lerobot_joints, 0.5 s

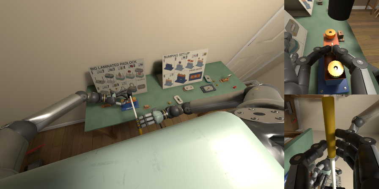R joints 39 66 -101 118 1 36 22, 265 -45 1026, -4 100 -6, -12 5 99, 12, tips 0 -16 145, 23 14 146, 0 13 147, -23 13 146. L joints 51 36 -84 77 -35 39 116, 486 -4 954, -15 -93 -34, -98 17 -4, 0, tips 0 9 147, 23 -81 144, 0 -8 146, -23 -78 145. Torso joints 889. Base. Head -16 58. Camera 119 -19 1601, 50 -15 -85, -28 -96 0
{"right_j1.pos": 38.6, "right_j2.pos": 65.6, "right_j3.pos": -101.1, "right_j4.pos": 117.7, "right_j5.pos": 1.0, "right_j6.pos": 36.5, "right_j7.pos": 21.9, "right_grip.pos": 9, "right_thumb_x.pos": 0.0, "right_thumb_y.pos": -16.1, "right_thumb_z.pos": 145.1, "right_index_x.pos": 23.0, "right_index_y.pos": 14.1, "right_index_z.pos": 145.6, "right_middle_x.pos": 0.0, "right_middle_y.pos": 13.5, "right_middle_z.pos": 146.7, "right_ring_x.pos": -23.0, "right_ring_y.pos": 13.1, "right_ring_z.pos": 146.4, "left_j1.pos": 51.2, "left_j2.pos": 36.3, "left_j3.pos": -84.0, "left_j4.pos": 77.0, "left_j5.pos": -34.8, "left_j6.pos": 39.1, "left_j7.pos": 115.9, "left_grip.pos": 0, "left_thumb_x.pos": 0.0, "left_thumb_y.pos": 9.2, "left_thumb_z.pos": 147.0, "left_index_x.pos": 23.0, "left_index_y.pos": -80.6, "left_index_z.pos": 143.8, "left_middle_x.pos": 0.0, "left_middle_y.pos": -8.0, "left_middle_z.pos": 146.1, "left_ring_x.pos": -23.0, "left_ring_y.pos": -78.1, "left_ring_z.pos": 145.2, "t1.pos": 889.1, "forward.pos": 0.0, "left.pos": 0.0, "turn_left.pos": 0.0, "pan.pos": -16.4, "tilt.pos": 58.5}

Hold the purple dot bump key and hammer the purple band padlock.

{"right_j1.pos": 47.5, "right_j2.pos": 72.8, "right_j3.pos": -100.7, "right_j4.pos": 130.6, "right_j5.pos": -3.2, "right_j6.pos": 30.4, "right_j7.pos": 17.4, "right_grip.pos": 0, "right_thumb_x.pos": 0.0, "right_thumb_y.pos": 6.6, "right_thumb_z.pos": 134.5, "right_index_x.pos": 23.0, "right_index_y.pos": 3.5, "right_index_z.pos": 141.8, "right_middle_x.pos": 0.0, "right_middle_y.pos": 1.3, "right_middle_z.pos": 142.4, "right_ring_x.pos": -23.0, "right_ring_y.pos": 2.8, "right_ring_z.pos": 142.5, "left_j1.pos": 49.7, "left_j2.pos": 37.5, "left_j3.pos": -82.4, "left_j4.pos": 78.9, "left_j5.pos": -33.2, "left_j6.pos": 37.1, "left_j7.pos": 116.9, "left_grip.pos": 0, "left_thumb_x.pos": 0.0, "left_thumb_y.pos": 10.3, "left_thumb_z.pos": 140.4, "left_index_x.pos": 23.0, "left_index_y.pos": -80.7, "left_index_z.pos": 143.7, "left_middle_x.pos": 0.0, "left_middle_y.pos": -8.2, "left_middle_z.pos": 147.1, "left_ring_x.pos": -23.0, "left_ring_y.pos": -78.0, "left_ring_z.pos": 145.2, "t1.pos": 888.2, "forward.pos": 0.0, "left.pos": 0.0, "turn_left.pos": 0.0, "pan.pos": -16.2, "tilt.pos": 58.4}
